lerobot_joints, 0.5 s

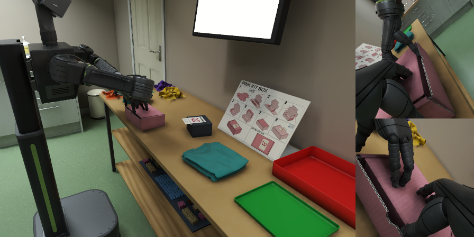R joints 74 31 -103 120 28 -69 81, 435 -12 840, 3 0 -100, 92 38 3, 68, tips 11 14 106, 16 92 103, 2 97 101, -11 90 101, -23 84 88. L joints 82 54 -115 111 113 -20 -51, 429 99 834, 5 -20 -98, -17 96 -20, 81, tips 13 12 103, 16 -93 102, 1 -99 103, -10 -92 101, -24 -89 84. Torso joints 703. Base. Camera -45 -1290 1379, 46 79 -40, 86 -51 0
{"right_j1.pos": 74.1, "right_j2.pos": 31.5, "right_j3.pos": -103.3, "right_j4.pos": 120.5, "right_j5.pos": 27.9, "right_j6.pos": -69.4, "right_j7.pos": 81.2, "right_grip.pos": 85, "right_thumb_x.pos": 11.0, "right_thumb_y.pos": 13.9, "right_thumb_z.pos": 106.5, "right_index_x.pos": 16.0, "right_index_y.pos": 92.3, "right_index_z.pos": 102.8, "right_middle_x.pos": 2.3, "right_middle_y.pos": 97.1, "right_middle_z.pos": 100.6, "right_ring_x.pos": -11.2, "right_ring_y.pos": 89.6, "right_ring_z.pos": 101.3, "right_little_x.pos": -23.3, "right_little_y.pos": 83.9, "right_little_z.pos": 88.0, "left_j1.pos": 82.5, "left_j2.pos": 53.7, "left_j3.pos": -114.6, "left_j4.pos": 110.5, "left_j5.pos": 113.4, "left_j6.pos": -20.2, "left_j7.pos": -50.6, "left_grip.pos": 100, "left_thumb_x.pos": 12.9, "left_thumb_y.pos": 12.5, "left_thumb_z.pos": 102.5, "left_index_x.pos": 15.8, "left_index_y.pos": -93.5, "left_index_z.pos": 102.3, "left_middle_x.pos": 0.5, "left_middle_y.pos": -99.3, "left_middle_z.pos": 103.3, "left_ring_x.pos": -10.3, "left_ring_y.pos": -91.7, "left_ring_z.pos": 101.2, "left_little_x.pos": -23.8, "left_little_y.pos": -89.4, "left_little_z.pos": 84.5, "t1.pos": 703.2, "forward.pos": 0.0, "left.pos": 0.0, "turn_left.pos": 0.0}

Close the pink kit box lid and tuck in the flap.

{"right_j1.pos": 79.9, "right_j2.pos": 28.1, "right_j3.pos": -102.4, "right_j4.pos": 114.2, "right_j5.pos": 49.2, "right_j6.pos": -69.1, "right_j7.pos": 73.4, "right_grip.pos": 87, "right_thumb_x.pos": 12.6, "right_thumb_y.pos": 4.0, "right_thumb_z.pos": 105.9, "right_index_x.pos": 17.6, "right_index_y.pos": 85.8, "right_index_z.pos": 105.2, "right_middle_x.pos": 3.3, "right_middle_y.pos": 90.7, "right_middle_z.pos": 103.8, "right_ring_x.pos": -10.5, "right_ring_y.pos": 85.8, "right_ring_z.pos": 101.7, "right_little_x.pos": -23.2, "right_little_y.pos": 85.6, "right_little_z.pos": 86.7, "left_j1.pos": 84.5, "left_j2.pos": 50.6, "left_j3.pos": -118.2, "left_j4.pos": 108.9, "left_j5.pos": 110.5, "left_j6.pos": -20.8, "left_j7.pos": -46.1, "left_grip.pos": 99, "left_thumb_x.pos": 12.9, "left_thumb_y.pos": 12.4, "left_thumb_z.pos": 102.7, "left_index_x.pos": 18.8, "left_index_y.pos": -86.9, "left_index_z.pos": 104.4, "left_middle_x.pos": 3.7, "left_middle_y.pos": -74.2, "left_middle_z.pos": 106.2, "left_ring_x.pos": -10.3, "left_ring_y.pos": -92.4, "left_ring_z.pos": 100.6, "left_little_x.pos": -23.8, "left_little_y.pos": -89.4, "left_little_z.pos": 84.5, "t1.pos": 701.7, "forward.pos": 0.0, "left.pos": 0.0, "turn_left.pos": 0.0}
